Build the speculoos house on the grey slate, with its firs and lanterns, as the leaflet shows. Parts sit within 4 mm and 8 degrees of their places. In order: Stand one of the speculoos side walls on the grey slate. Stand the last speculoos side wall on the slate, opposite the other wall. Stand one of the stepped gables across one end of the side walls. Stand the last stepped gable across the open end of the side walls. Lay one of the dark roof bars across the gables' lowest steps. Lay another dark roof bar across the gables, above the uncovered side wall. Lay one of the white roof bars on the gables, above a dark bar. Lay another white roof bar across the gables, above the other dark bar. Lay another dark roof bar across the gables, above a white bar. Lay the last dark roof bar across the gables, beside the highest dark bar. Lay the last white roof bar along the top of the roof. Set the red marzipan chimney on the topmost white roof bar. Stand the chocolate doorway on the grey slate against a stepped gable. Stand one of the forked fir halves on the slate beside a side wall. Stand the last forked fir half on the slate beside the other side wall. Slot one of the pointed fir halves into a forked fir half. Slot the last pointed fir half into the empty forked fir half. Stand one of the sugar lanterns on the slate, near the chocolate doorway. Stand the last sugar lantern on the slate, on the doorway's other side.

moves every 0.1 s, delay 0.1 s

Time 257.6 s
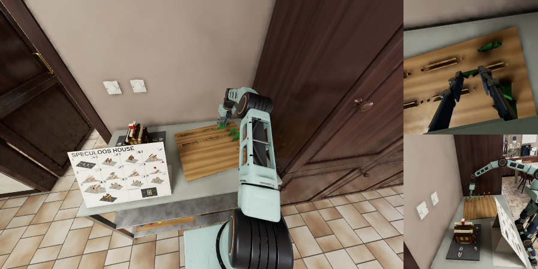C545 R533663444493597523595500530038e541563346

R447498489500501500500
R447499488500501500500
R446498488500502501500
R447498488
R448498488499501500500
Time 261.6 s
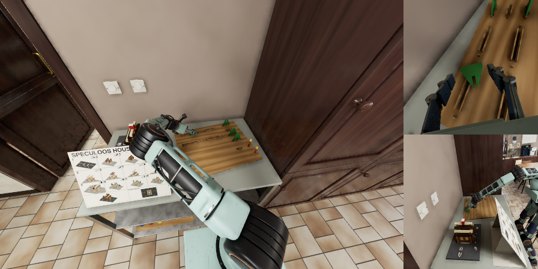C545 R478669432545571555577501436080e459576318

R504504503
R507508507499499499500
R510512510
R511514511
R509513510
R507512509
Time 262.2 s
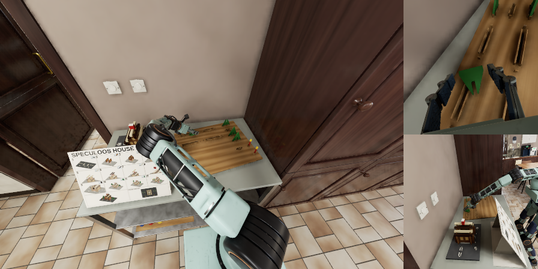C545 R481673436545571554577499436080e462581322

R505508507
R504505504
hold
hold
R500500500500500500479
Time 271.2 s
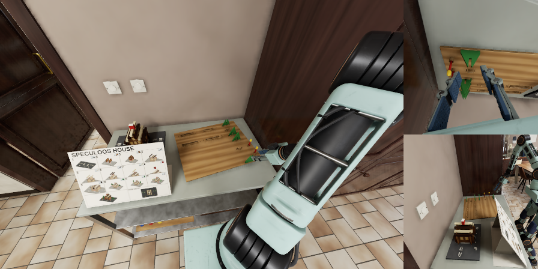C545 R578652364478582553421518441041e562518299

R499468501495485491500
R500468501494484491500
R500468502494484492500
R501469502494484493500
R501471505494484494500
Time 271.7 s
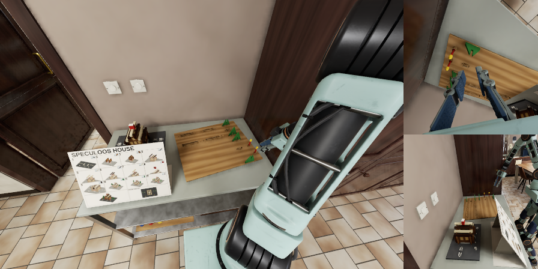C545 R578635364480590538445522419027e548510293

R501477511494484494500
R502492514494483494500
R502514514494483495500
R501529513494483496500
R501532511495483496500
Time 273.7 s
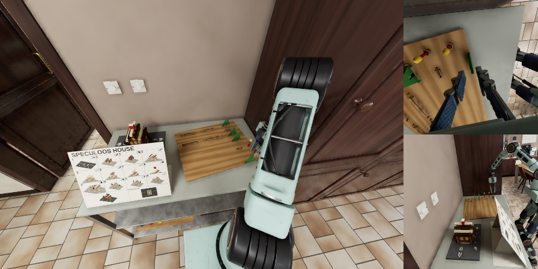C545 R577658375484599493532499405027e552532324

R498520497
R497522498
R496522499
R496518499
R498513499
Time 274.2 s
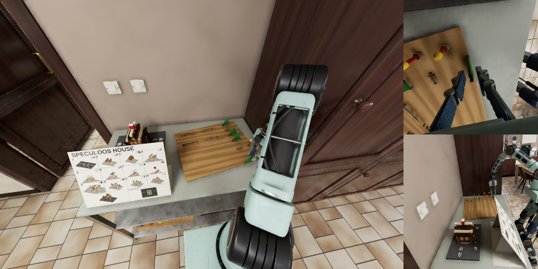C545 R576669374483598494531500405027e555536327

R498508500
R499504500
R500502500
hold
R500500500500500500473
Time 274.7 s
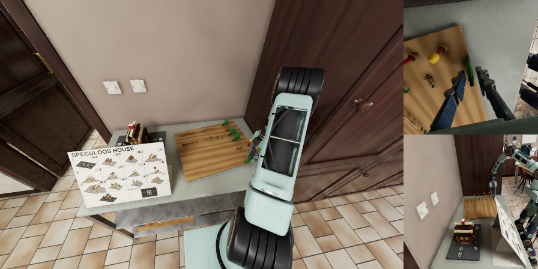C545 R576673373483598494531500405027e555538328

hold
hold
hold
hold
hold
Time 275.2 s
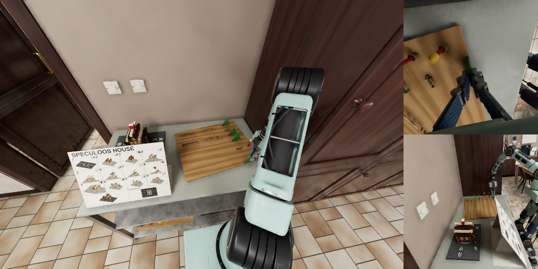C545 R575672373483598494531500405006e555538328

hold
hold
R500491500
R497484501
R483485505500501500500
R468490510
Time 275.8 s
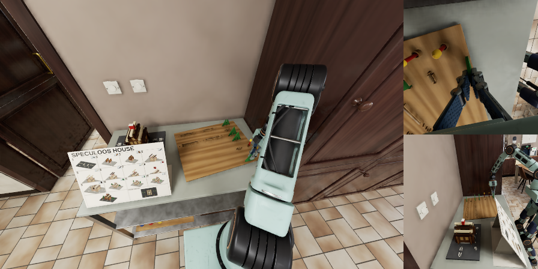C545 R574668374483598495531500405006e554536327

R456495513499502500500
R452498514500502500500
R449499515500502500500
R449499516500502500500
R449499515500502501500
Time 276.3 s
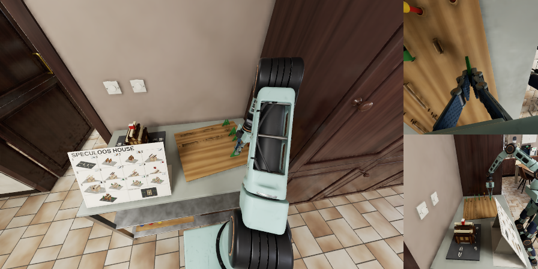C545 R550666381483598494528499404006e541533328

R449500515500502501500
R449499515501502500500
R449499515501502500500
R451499514500502501500
R455500513500502501500
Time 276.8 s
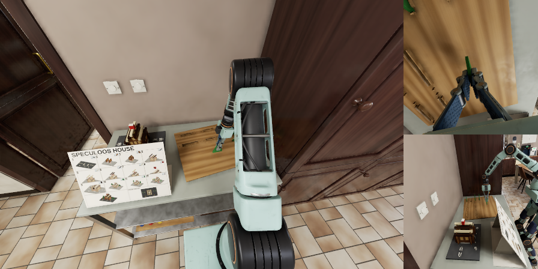C545 R522666389483598495524500403006e527534331

R465500511
R477499507500501500500
R489499503
hold
hold
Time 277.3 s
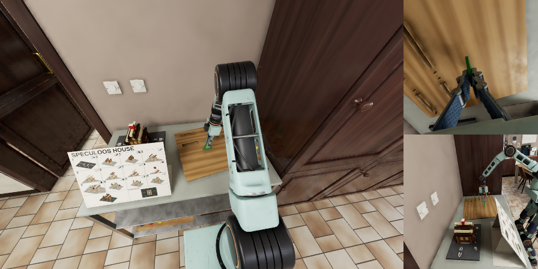C545 R508666393483598495522499403006e518537332

hold
hold
B500502500
B500504500
B500507500
B500510500
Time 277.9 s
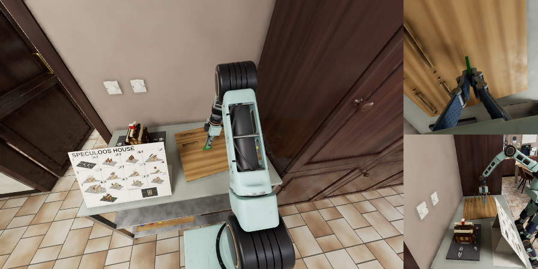C545 R508666393483598495522499403006e518537332

B500514500
B500516500
B500519499
B500521499
B500524500
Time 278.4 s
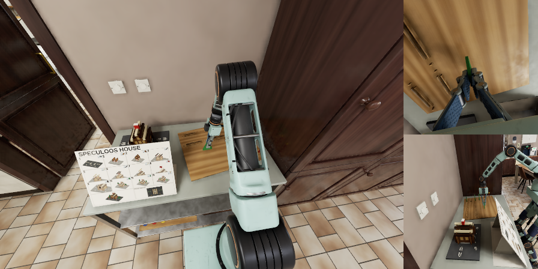C545 R508666393483598495522499403006e518537332

B500526500
B500528500
B500530500
B500532499
B500534499
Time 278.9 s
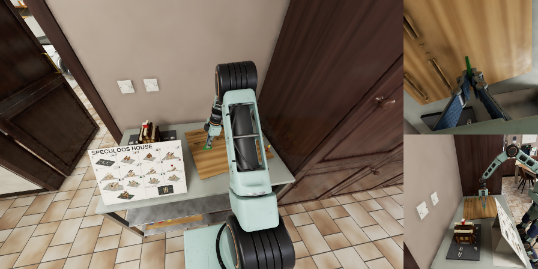C545 R508666393483598495522499403006e518537332

B500536500
B500537500
B501537499
B501538499
B500539500
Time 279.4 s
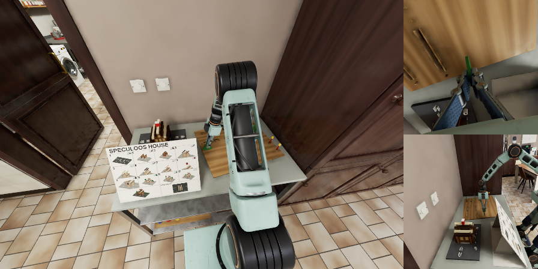C545 R508665393483598495522499403006e518537332

B500540500
R500500500 B500540499
B500539499
B500538500
B500538500
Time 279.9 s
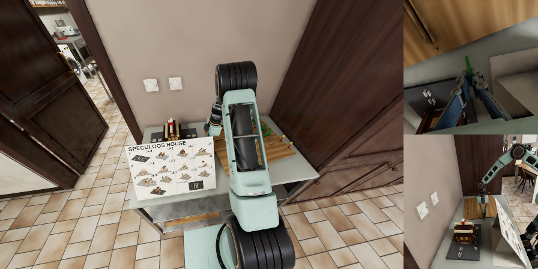C545 R508666393483598495522499403006e519537332

B500538499
B500537499
B500536500
B500534500
B500533500
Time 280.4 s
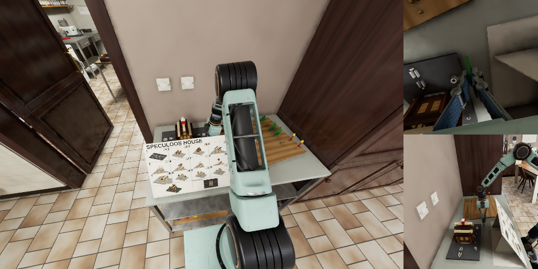C545 R509666393483598495522499403006e519537332

B500531499
B500529499
B500527500
B500525500
B500522500
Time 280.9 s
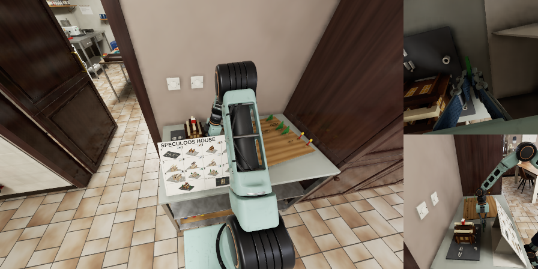C545 R508666393483598495522499403006e518537332

B500519500
B500516500
B501514499
B501511499
B500508500
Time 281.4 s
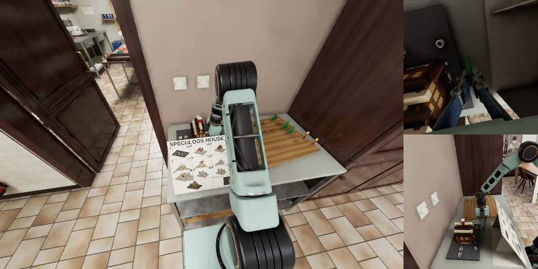C545 R509666393483598495522499403006e518537332

B499505500
hold
hold
hold
R499488500
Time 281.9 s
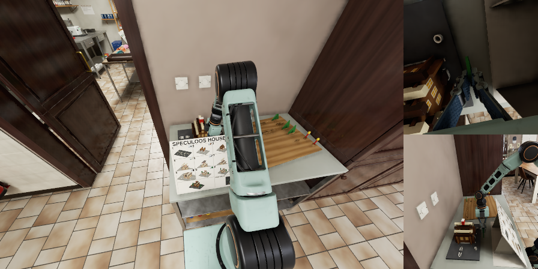C545 R508666393483598495522499403006e518537332

R496475500
R489462501500501500500
R481456503
R472454506
R466460509499501500500
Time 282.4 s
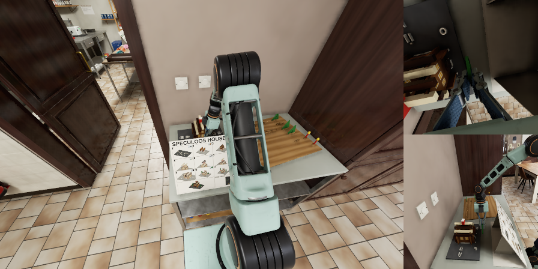C545 R504651394482598496521500402006e516530326

R461473519
R459485529500501500500
R459498538500501500500
R463508540
R466518541
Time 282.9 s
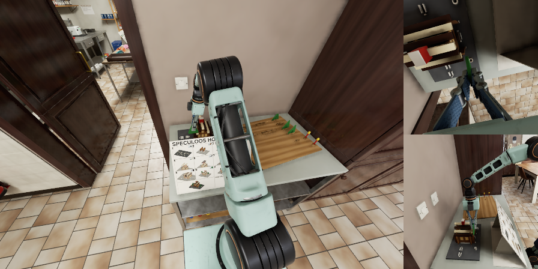C545 R484638406483598495520498402006e507536329

R469526539501501501500
R474537533
R481544526501501501500
R488544517
R495537509
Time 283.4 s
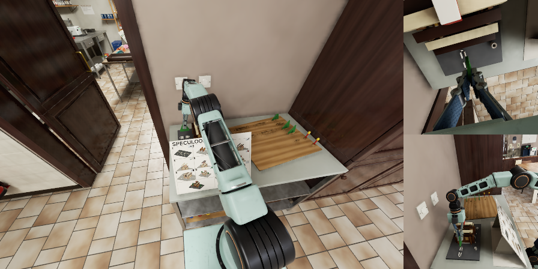C545 R468653424483598495519498402006e501568344

R498526504
R500515502
R500507501
hold
R500500500
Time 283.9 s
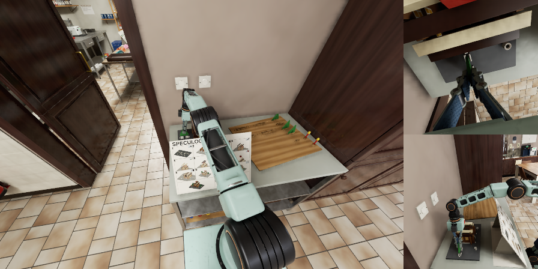C545 R467665426483598496518499402006e500578346

hold
hold
R499505500500500499500
R499510499499500498500
R499512499499500498500
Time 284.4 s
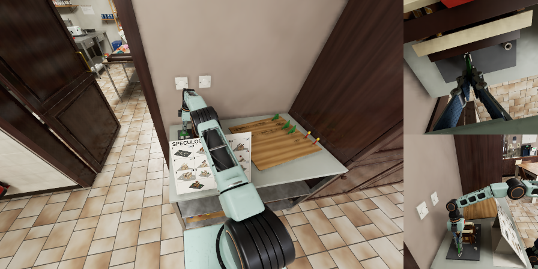C545 R466666427483598496518499402006e500579346

R500511500
R501509500
R501507501
R500505500
hold
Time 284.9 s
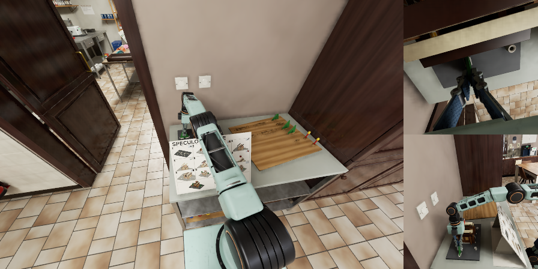C545 R466671426485599495518498402006e500585347

hold
R500501500500500500515
hold
hold
hold
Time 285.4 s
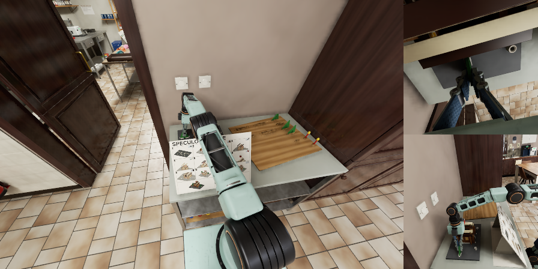C545 R466672426484599495518498402013e500585347

hold
hold
R501494500
R502485500
R504472501
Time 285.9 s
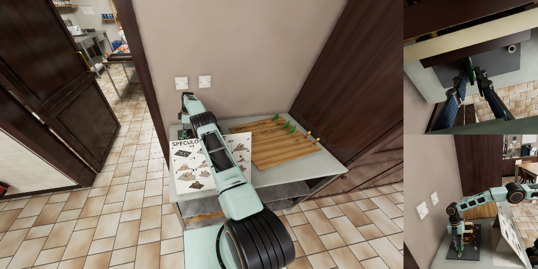C545 R467670426485599495518498402021e500584347

R505460501
R506453501501500499521
R508451500501499498500
R512450499502499496500
R519453499503500495500
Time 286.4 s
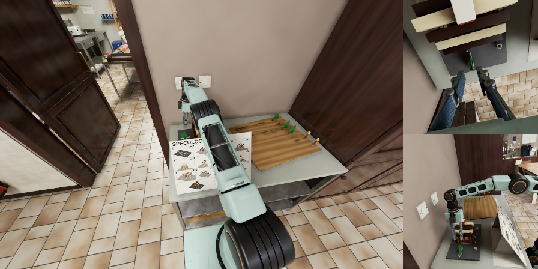C545 R470647427487599497519499402035e501571345

R526458498504500493500
R535464498505499491500
R540471500505499490500
R544476504506499489500
R546484510507499489500
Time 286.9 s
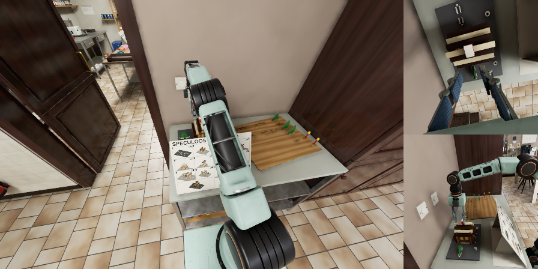C545 R488627427501600506520506402042e502550337

R547491516507499488500
R545499523507499488500
R541507530508499488500
R538512533508499488500
R535516534508499489500
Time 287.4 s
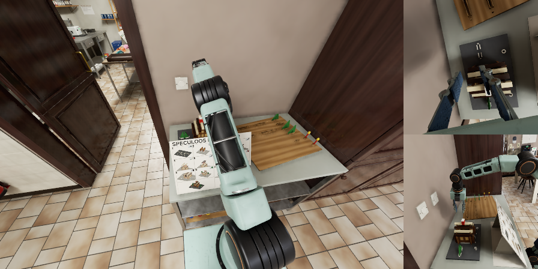C545 R512625438522596520524514404042e504548337

R533520534509499489500
R528524531509499489500
R520524523507499490500
R511521513506499493500
R504514506504499496500
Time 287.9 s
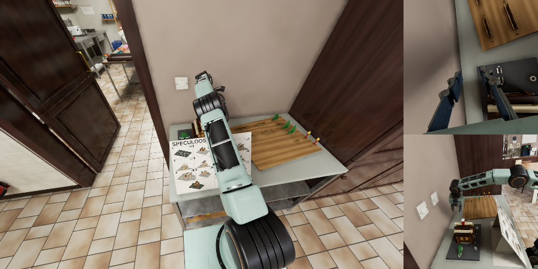C545 R527637453539586532529522407042e505563344

R500506501
hold
hold
hold
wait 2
B500499500
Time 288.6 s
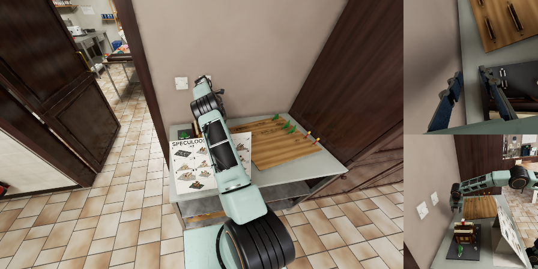C545 R527640454541585535530523408042e503564344

B500497500
B500493500
B500490500
B500488500
B500486500
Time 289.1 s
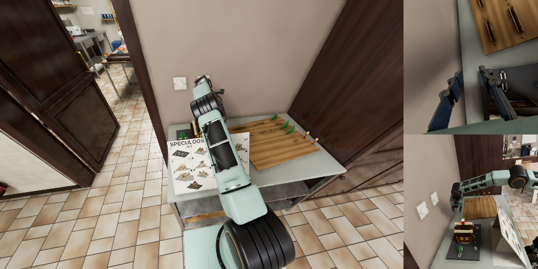C545 R527640454541585535530523408042e502564343

B500483500
B500480500
B500478500
B500476500
B500474500
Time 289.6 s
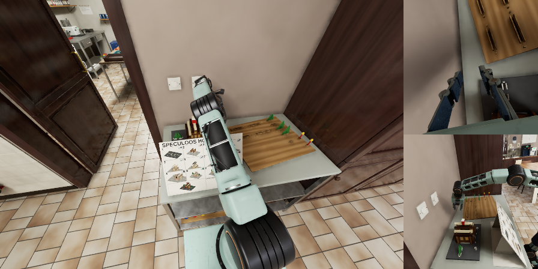C545 R527640454541585535530523408042e502564343

B500472500
B501470500
B501468500
B500466500
B500465500
